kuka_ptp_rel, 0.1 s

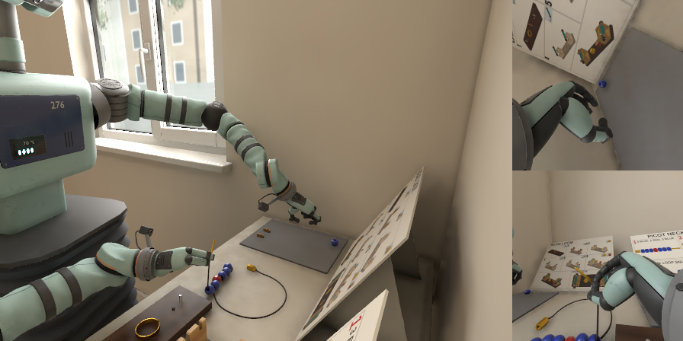R joints 22 20 -66 101 -49 -70 160, 437 30 895, 69 62 -39, 71 -46 53, 0, tips 15 32 90, 16 42 92, 5 37 53. L joints 72 53 -91 77 54 -63 73, 608 326 860, 2 45 -89, -100 9 2, 16, tips 14 -19 90, 14 -59 91, 6 -36 62. Torso joints 292. Base. Camera 658 -462 1242, -24 93 -27, 97 24 0

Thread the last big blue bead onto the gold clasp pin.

R: PTP_REL {A1 -0.07, A2 0.02, A3 0.06, A4 -0.23, A5 -0.29, A6 -0.05, A7 0.29}
L: PTP_REL {A1 -0.43, A2 -1.01, A3 -0.40, A4 -6.06, A5 1.12, A6 5.91, A7 -6.08}
L: GRIP(16.0)
